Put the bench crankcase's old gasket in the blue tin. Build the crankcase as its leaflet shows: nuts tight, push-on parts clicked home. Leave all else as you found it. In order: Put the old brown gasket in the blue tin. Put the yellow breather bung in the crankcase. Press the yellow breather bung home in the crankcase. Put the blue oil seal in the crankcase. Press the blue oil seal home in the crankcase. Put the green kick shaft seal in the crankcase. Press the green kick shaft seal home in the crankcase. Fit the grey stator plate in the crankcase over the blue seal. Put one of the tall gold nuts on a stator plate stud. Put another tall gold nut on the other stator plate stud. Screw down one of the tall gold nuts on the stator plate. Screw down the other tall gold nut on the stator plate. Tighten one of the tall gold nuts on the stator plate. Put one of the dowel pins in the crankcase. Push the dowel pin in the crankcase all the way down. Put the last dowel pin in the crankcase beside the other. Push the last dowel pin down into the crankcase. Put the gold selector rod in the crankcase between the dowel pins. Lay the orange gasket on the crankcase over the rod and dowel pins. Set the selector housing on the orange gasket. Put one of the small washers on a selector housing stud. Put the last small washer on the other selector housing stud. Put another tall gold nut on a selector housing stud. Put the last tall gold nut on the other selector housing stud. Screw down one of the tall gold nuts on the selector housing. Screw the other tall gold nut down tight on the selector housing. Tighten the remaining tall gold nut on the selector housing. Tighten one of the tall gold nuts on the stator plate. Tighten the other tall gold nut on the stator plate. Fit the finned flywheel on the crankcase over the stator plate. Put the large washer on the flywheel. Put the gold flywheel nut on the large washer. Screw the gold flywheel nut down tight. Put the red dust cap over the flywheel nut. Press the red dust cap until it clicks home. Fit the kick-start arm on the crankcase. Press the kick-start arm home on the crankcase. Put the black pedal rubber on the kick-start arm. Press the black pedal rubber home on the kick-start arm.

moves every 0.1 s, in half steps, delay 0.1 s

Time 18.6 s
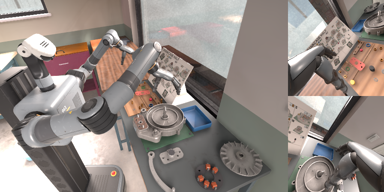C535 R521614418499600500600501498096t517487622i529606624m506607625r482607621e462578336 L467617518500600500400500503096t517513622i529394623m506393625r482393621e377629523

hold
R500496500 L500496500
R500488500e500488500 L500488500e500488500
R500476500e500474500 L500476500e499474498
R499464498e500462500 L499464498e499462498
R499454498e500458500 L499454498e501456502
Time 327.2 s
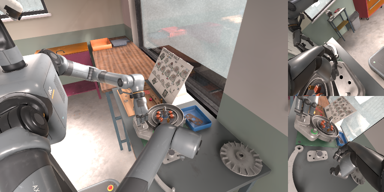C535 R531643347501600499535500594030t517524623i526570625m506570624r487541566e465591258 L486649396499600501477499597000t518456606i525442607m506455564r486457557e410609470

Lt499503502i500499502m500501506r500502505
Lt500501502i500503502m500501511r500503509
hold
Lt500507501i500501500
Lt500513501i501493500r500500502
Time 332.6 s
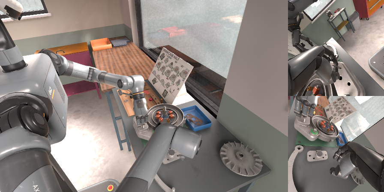C535 R531643347501600499535500594030t517524623i526570625m506570624r487541566e465591258 L485651395499600500478499597000t517464607i525446609m506456568r487459560e409609469

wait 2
Lt500499500i500501500
Lt500499500i500499500m500500499r500500499
Lt500501500
Lt500502500i500498500
Lt500503500i500497500
Lt500507500i501491500m500500503r500501503
Lt500505500m500500505r500501505
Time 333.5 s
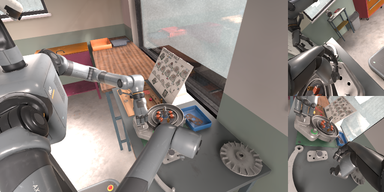C535 R531643347501600499535500594030t517524623i526570625m506570624r487541566e465591258 L485651395499600500478499597000t517467607i525444609m506456568r487459560e409609469

Lm500500506
Lr500500503
Lr500500502
Lm500500501
hold
hold
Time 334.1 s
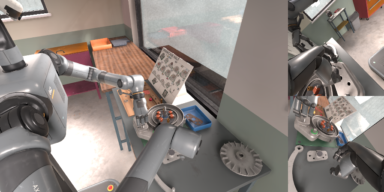C535 R531643347501600499535500594030t517524623i526570625m506570624r487541566e465591258 L485651395499600500478499597008t517471607i525437609m506456574r487460566e409609469

L500488500t500501500i500498500
L499476498500502500500
L500476496497504499500
L500484493493506500500
L497492488487510498500
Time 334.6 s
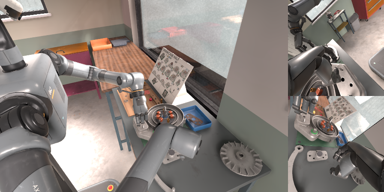C535 R531643347501600499535500594030t517524623i526570625m506570624r487541566e465591258 L485646394500600498480502598010t517472607i526435609m506456574r487460566e410608470

L497498483485514498500
L498502482483514496500
L498502482483514496500
L499502487487512498500
L498502489490508499500
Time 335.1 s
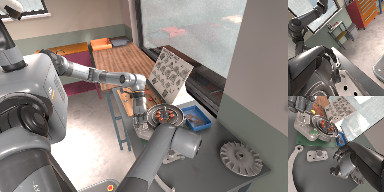C535 R531643347501600499535500594030t517524623i526570625m506570624r487541566e465591258 L485646389501599484493516598010t517472607i526435609m506456575r487460566e410611468

L499506494
L499510498497502499500
hold
hold
L500500500
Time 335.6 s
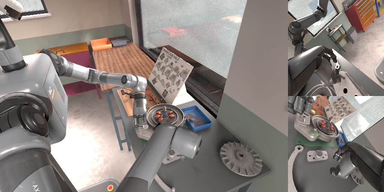C535 R531643347501600499535500594030t517524623i526570625m506570624r487541566e465591258 L484648389501598481495519598010t517472607i526435609m506456575r487460566e410612467

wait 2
L500504500
L500510500
L500512500
L500510500
L498512501
L498516501t500502501
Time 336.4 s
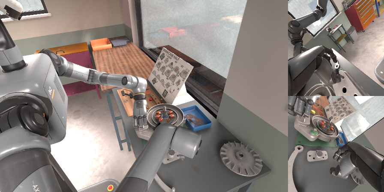C535 R531643347501600499535500594030t517524623i526570625m506570624r487541566e465591258 L485649389502598481495519598009t517471606i526435609m506456575r487460566e410612466

L498520501
L498522501t501504503
L497526499
L497530499t502505504
L496534500498500504500t502506505
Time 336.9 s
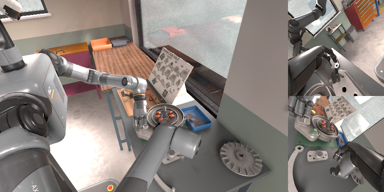C535 R531643347501600500535500594030t517524623i526570625m506570624r487541566e465591258 L485650388502598482496518598007t516470605i526435609m506456575r487460566e410612466

L496536500t503507505
L496540500t503508506
L494542501t504508506
L494544501t504508506
L494548501t504509506
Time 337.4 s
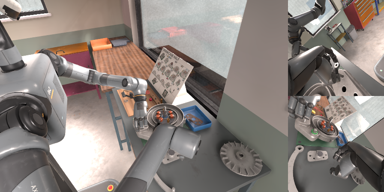C535 R531643347501600500535500594030t517524623i526570625m506570624r487541566e465591258 L485652388503599483496517598008t516470605i526435609m506456575r487460566e410612466

Lt504509506
Lt503509506
L495532503t503509506
Lt503510506
Lt502510506
hold
L495532503t502511506
L495522503
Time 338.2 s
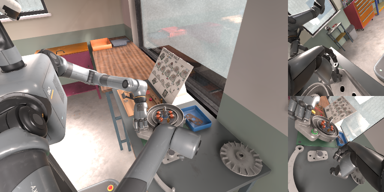C535 R531643347501600500535500594030t517524623i526570625m506570624r487541566e465591258 L485653388502599483496517598009t518471607i526435609m506456575r487460566e410613465

L495512503
L496494505
L495478508
L496468512t501506501
L497466514t498497497
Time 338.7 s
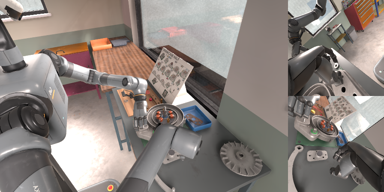C535 R532643347501600499535500594030t517524623i526570625m506570624r487541566e465591258 L484649389501598481495519598019t520481612i526435609m506456575r487460566e410612467

L498474515t498492496
L499484514
L501494509t499495498
hold
hold
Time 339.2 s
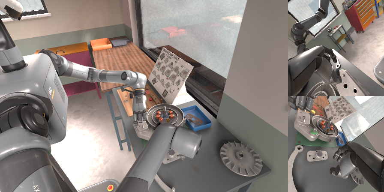C535 R532643347501600499535500594030t517524623i526570625m506570624r487541566e465591258 L484645392501598481495519598011t518473608i526435609m506456575r487460566e409610469

hold
L500500504500496500500i500502500
L503502512500490500500t500501500i500501500
L505504520501484502500t500498499i500503499m500500499r500500499
L507504526503478501500t500498500i500501501m500500501r500500501
L508504533503474501500t500498499i500502499m500500499r500499500
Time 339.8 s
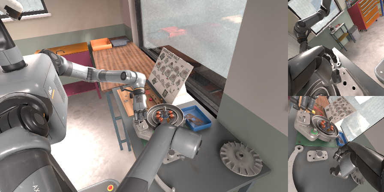C535 R531643347501600500535500594030t517524623i526570625m506570624r487541566e465591258 L485645395502598481486519597009t517472607i525437608m506456574r487460566e405610470

L510504536501468502500t500499500i500500501m500500501r500500501
L511506540501466502500i500502499
L511506540503466501500t500497499i500503499m500500498r500500498
L511506540503464501500t500499500i500499500m500500501r500500499
L511506538503464501500i500498501m500500501r500500501
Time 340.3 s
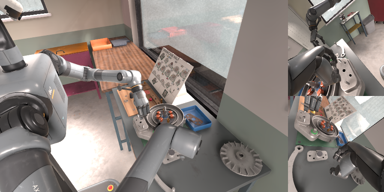C535 R531643347501600500535500594030t517524623i526570625m506570624r487541566e465591258 L488646406506599485456516589005t518470607i525439608m506456574r487460566e396610473

L512506539504464502500t500501501m500500501r500500501
L511506540504464502500
L511506540503466501500
L512504539503466501500
L512504539503464501500
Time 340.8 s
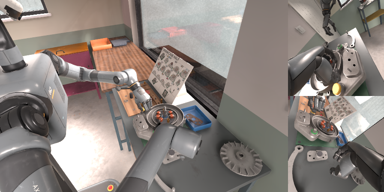C535 R531643347501600500535500594030t517524623i526570625m506570624r487541566e465591258 L492648417508599490429513569007t517470608i525437609m506456575r487460567e389611473

L511506540503464501500
L511506540504464502500
L512506539504464502500
L513508541501464502500
L513510544501464502500
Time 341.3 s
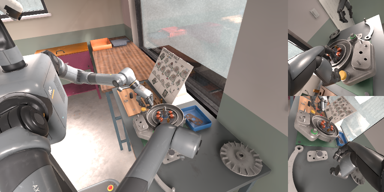C535 R531643347501600499535500594030t517524623i526570625m506570624r487541566e465591258 L495649429509599495409511541007t517470608i525437609m506456575r487460567e385614471

L512512542501466502500
L512514542499466503500
L512512542499464503500
L512512542501464502500
L513514541499464503500
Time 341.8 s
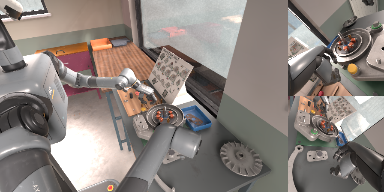C535 R531643347501600499535500594030t517524623i526570625m506570624r487541566e465591258 L499653441508600497401508508007t517470608i525437609m506456575r487460567e384619466

L512514539499464503500
L512512539499464503500
L511512540500466504500
L512512539500466504500
L512512539499464503500
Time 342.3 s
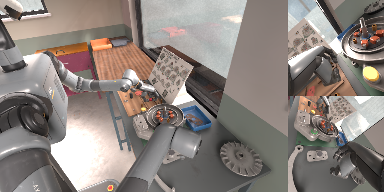C535 R531643347501600499535500594030t517524623i526570625m506570624r487541566e465591258 L502656452505600499403505474007t517470608i525437609m506456575r487460567e388623461

L511512538501464502500
L511512538501464502500
L512512539499464503500
L511514540499464503500
L512512539499466503500
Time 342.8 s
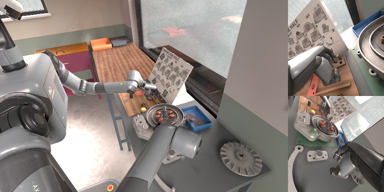C535 R531643347501600499535500594030t517524623i526570625m506570624r487541566e465591258 L505660463503600499418502443007t517470608i525437609m506456575r487460567e395626456

L513512541499466503500
L512512539499466503500
L510514536499468503500
L508510533501472502500
L507510526501480502500
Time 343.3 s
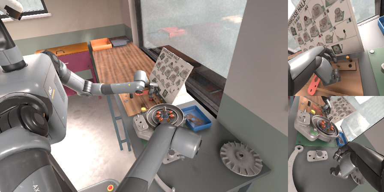C535 R531643347501600499535500594030t517524623i526570625m506570624r487541566e465591258 L509663474501600499440499420007t517470608i525437609m506456575r487460567e404626453

L505516516500488500500
L504520510500492500500
L500518504
L500512500
hold
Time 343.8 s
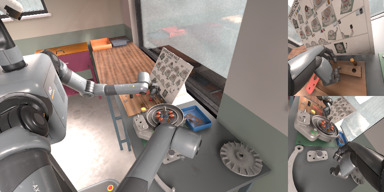C535 R531643347501600499535500594030t517524623i526570625m506570624r487541566e465591258 L510667477500600499447499415007t517470608i525437609m506456575r487460567e406626451

hold
hold
L498508501
L499518498499500503500
L499520498
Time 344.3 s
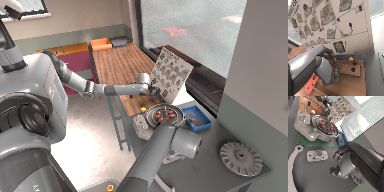C535 R531643347501600499535500594030t517524623i526570625m506570624r487541566e465591258 L509670477499600499447498415007t517470608i525437609m506456575r487460567e406626451

L500514500
L500512500
L500508500
L500504500
hold
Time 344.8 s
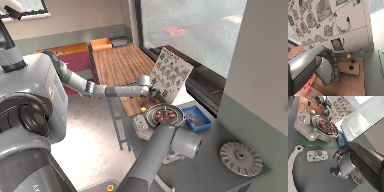C535 R531643347501600499535500594030t517524623i526570625m506570624r487541566e465591258 L509673477499600499447498415007t517470608i525437609m506456575r487460567e406626450

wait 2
Lt500494500i500505500
hold
Li500505500
Li500505500
Lt500499500i500505500
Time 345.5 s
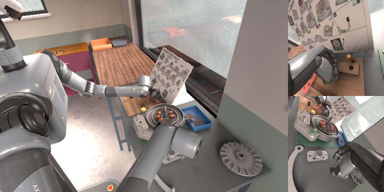C535 R531643347501600499535500594030t517524623i526570625m506570624r487541566e465591258 L509673477499600499447498415000t518465608i525442609m506456575r487460567e406626450

Lt500498500i500505500
Lt500500499i500501499
Lt500499498i500502498m500500497r500500497
hold
Lt501496499i500504499m500500497r500500497
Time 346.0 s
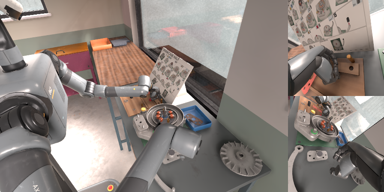C535 R532643347501600499535500594030t517524623i526570625m506570624r487541566e465591258 L509673477499600499447498415000t517465607i525445609m506456573r487460565e406626450

Lm500500497r500500497
Lm500500497r500500497
Lm500500497
L499492498i500504498m500500497r500499498
L499480498e497496511
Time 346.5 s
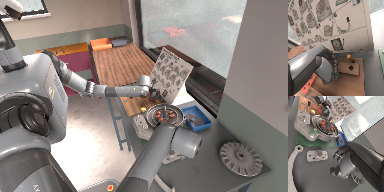C535 R531643347501600499535500594030t517524623i526570625m506570624r487541566e465591258 L509673477499600499447498415000t517464608i525445610m506456569r487460561e406626451

L496466493500502500500e494496513
L490452480500506500500e490498506
L482450459500510500500
L472458440500514500500
L465466423500516500500
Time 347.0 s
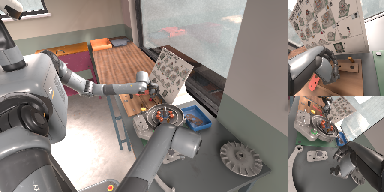C535 R532643347501600499535500594030t517524623i526570625m506570624r487541566e465591258 L507662470499600499442499418000t517464608i525445610m506456567r487459560e401627452

L462466415500518500500
L462466411500520500500
L462466411501520502500e476510491
L461466409499520503500e481508493
L461468409498520501500e484508489
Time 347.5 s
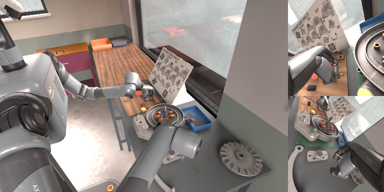C535 R531643347501600499535500594030t517524623i526570625m506570624r487541566e465591258 L496652446499600500429499430000t517464608i525445610m506456567r487459560e393630449

L461472406498520501500
L461480406498522501500
L460484407500522500500
L460488412500520500500
L466496422498516501500
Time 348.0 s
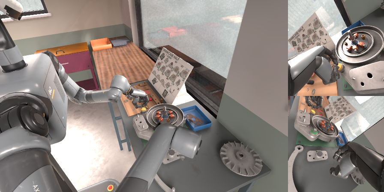C535 R531643347501600499535500594030t517524623i526570625m506570624r487541566e465591258 L485646421500600500416500445000t517464608i525445610m506456567r487459560e389633444

L475506440498512501500
L484514458498510501500
L492522479e493500504
L496522493501502502500
L499516498
